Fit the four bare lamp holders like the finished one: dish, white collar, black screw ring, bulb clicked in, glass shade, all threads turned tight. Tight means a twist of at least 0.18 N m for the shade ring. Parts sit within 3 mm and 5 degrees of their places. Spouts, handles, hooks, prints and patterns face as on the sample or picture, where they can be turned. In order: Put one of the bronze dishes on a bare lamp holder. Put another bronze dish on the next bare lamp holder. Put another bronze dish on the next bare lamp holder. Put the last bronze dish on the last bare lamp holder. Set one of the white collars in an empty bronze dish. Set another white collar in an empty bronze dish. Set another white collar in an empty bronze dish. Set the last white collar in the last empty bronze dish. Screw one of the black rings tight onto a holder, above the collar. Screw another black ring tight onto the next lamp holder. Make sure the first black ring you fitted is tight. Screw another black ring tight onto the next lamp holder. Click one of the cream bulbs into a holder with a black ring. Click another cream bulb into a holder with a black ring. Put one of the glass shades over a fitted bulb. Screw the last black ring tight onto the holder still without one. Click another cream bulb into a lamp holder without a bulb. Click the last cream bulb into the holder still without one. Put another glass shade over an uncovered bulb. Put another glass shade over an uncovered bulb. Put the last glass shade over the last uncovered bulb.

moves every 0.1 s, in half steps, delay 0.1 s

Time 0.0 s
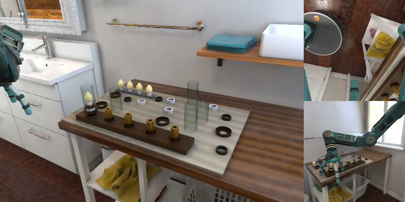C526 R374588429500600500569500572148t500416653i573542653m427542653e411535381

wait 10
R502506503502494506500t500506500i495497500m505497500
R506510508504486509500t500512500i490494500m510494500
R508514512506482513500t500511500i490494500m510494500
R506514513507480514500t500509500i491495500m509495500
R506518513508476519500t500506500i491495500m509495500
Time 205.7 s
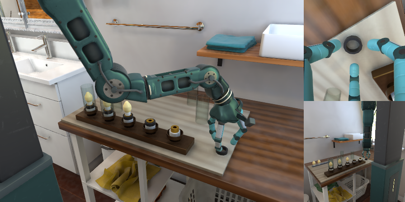C526 R556616411500600500400500502051t500466652i529517653m471517653e474554396

R501532504t500504501i496498500
R501530502i495497499m505497499
R501522502t500506500i495497500m505497500
R500512500t500506500i495497500m505497500
Rt500506500i496497500m504497500
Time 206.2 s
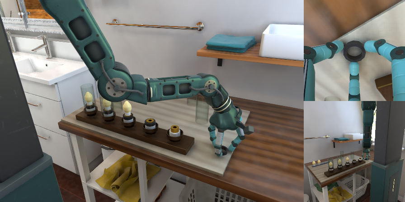C526 R556623412500600500400500502039t500471653i524514653m476514653e475554397

R500502500t500503500i499499500m501499500
Rt500505498i493496497m507496497
Rt500510496i487492494m513492494
Rt500514494i482490491m518490491
R500498500
R498492501
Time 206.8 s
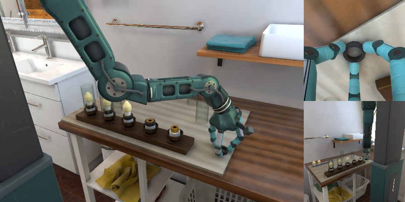C526 R556623412500600500400500502034t500475653i522513652m478512652e475554397

R498482501
R491474502
R471462508500496500500
R448452515500492500500
R432446523500490500500
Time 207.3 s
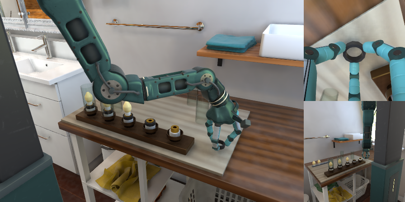C526 R552616413500600500400500500033t500475652i522512652m478512652e472555396

R423446524500490500500
R420444524498490501500
R421446526498490501500
R418456525500488503500
R420470524501486502500
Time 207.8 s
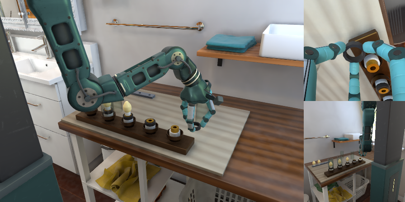C526 R532602420501600500400501491033t500475652i522512652m478512652e456559393

R430490521501486502500
R445510514500488503500
R469522509
R490526503
hold
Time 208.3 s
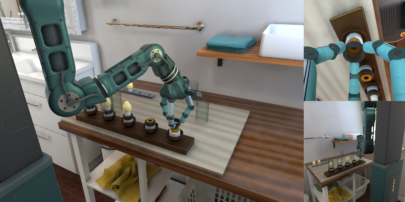C526 R517602424500600500402500481033t500475652i522512652m479512652e444559389

R500506500
hold
R500500500
hold
R501502502
R501504502
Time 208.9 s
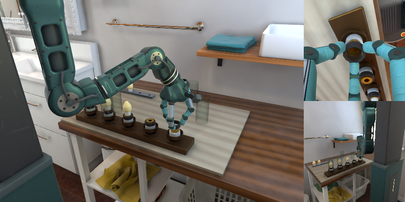C526 R517603424500600500402500481033t500475652i522512652m479512652e444559389

R502506499
R500506500
R499508498
R500510500
hold
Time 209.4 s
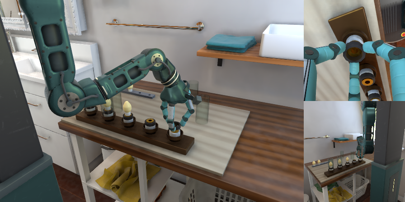C526 R518605424500600500402500481033t500475652i522512652m479512652e444559388

hold
R500500500
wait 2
R500502500
R500504500502504499500
R500504500502522499500
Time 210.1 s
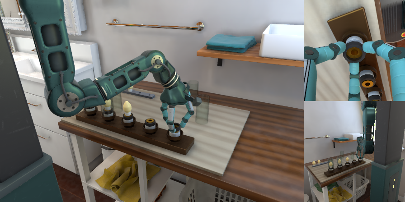C526 R518606424500600500402500481033t500475652i522512652m478512652e444559388

R500500500499540498500t500510496i487494495m513493495
R501500502500532500500t500503499i496498499m505498499
R501498502t500499500i501500500m499500500
R500498500500502500500t500499500
Rt500498500i501501500m499501500
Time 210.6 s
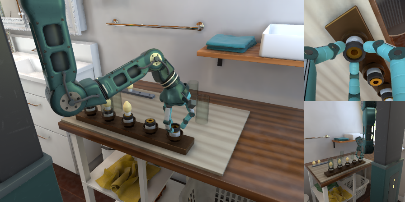C526 R517606424500600500400500502036t500473653i523513653m477513653e445559389

Rt500498500i502501500m498501500
R503498500t500495500i505503500m495503500
R512502506t500492500i507504500m493504500
R517506512
R499506528
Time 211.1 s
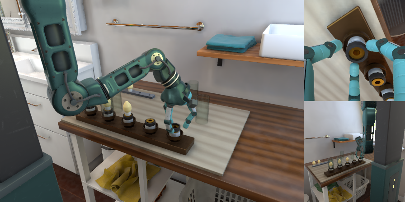C526 R518606424501600500400501502047t500468653i527516653m473516653e446559389

R480502543
R485500552i498499499
R503500553i495497499
R527500545
R549500530i491495498
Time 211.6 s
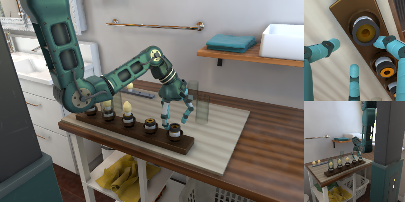C526 R517607435500600500400500502060t500464653i537522653m469518653e449559393

R560500502i491495498
R561500471i493496499
R536504452i498499500
R510502444i502501501
R482500453i503502501
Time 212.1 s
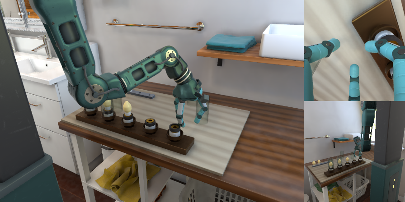C526 R529607432500600500400500502050t500464653i525514651m469518653e456558397

R464500467i505503502
R455502487i506503502
R448504505i506503501
R454504526i502501500
R468502540
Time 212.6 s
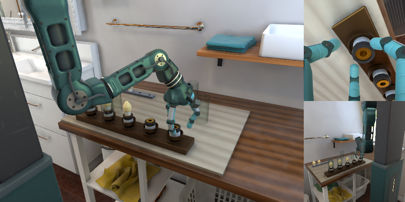C526 R520607426500600500400500502057t500464653i534519653m469518653e448559391

R488500550i497498500
R511500550i496497499
R533500540i494497499
R550498525i493496498
R559498498i492495498
